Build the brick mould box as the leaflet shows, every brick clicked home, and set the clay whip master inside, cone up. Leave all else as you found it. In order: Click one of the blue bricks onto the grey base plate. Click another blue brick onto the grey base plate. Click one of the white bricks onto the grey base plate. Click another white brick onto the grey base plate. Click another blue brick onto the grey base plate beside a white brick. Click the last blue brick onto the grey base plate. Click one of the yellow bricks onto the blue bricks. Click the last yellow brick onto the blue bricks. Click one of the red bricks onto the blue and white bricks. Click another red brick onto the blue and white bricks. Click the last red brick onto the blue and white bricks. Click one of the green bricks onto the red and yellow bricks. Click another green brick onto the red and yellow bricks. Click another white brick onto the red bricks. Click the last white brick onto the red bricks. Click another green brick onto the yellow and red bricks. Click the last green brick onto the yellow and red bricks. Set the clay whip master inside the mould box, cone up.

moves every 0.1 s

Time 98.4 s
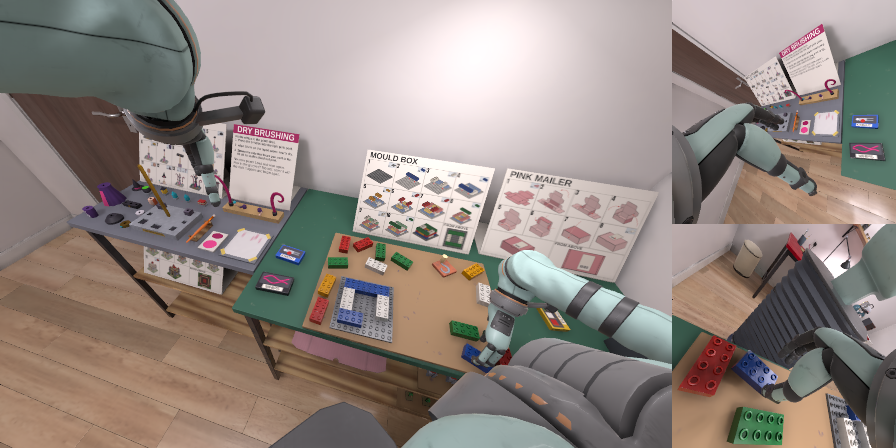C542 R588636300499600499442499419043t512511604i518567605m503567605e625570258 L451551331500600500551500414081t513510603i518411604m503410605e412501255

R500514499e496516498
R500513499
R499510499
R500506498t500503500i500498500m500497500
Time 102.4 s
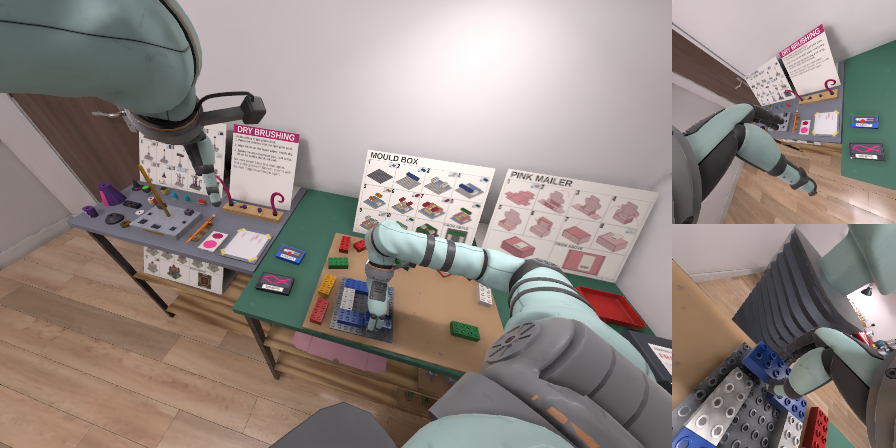C542 R529636317500600500478500403027t512519604i518558605m504559606e597588312 L452551331500600500551500414081t513510603i518411604m503410605e413501255

R500503500500497500500
R500505500500498500500
R499507500500499500500
R499507500
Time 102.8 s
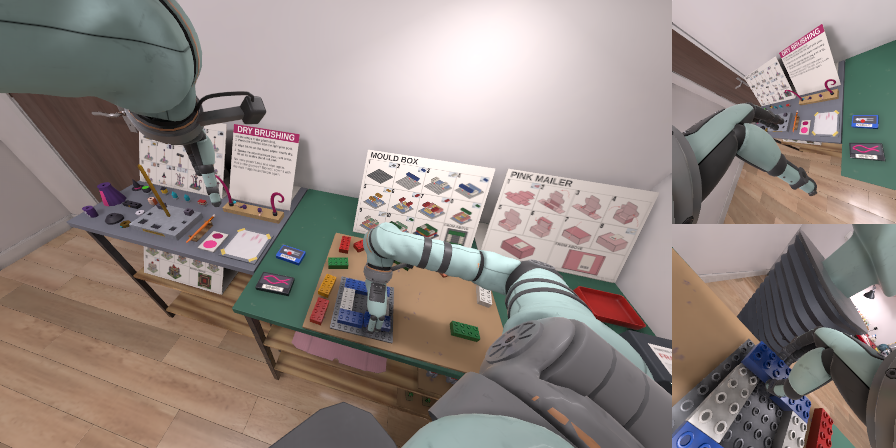C542 R529638318500600500481500402027t512519604i518558605m504559606e596590312 L452551331500600500551500414081t513510603i518411604m503410605e413501255

R498506501t501511498
R499505500
R500503500
R500502499
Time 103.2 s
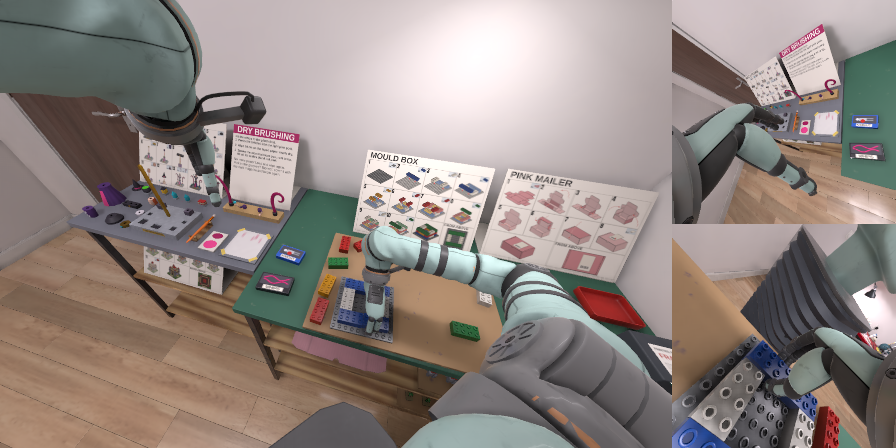C542 R528641318500600500481500402027t513519604i518559605m504559606e595591312 L452551331500600500551500414081t513510603i518411604m503410605e413501255

R500502499
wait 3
R500501499
hold
hold
R500502499
Rt500508499i500495499m500496499
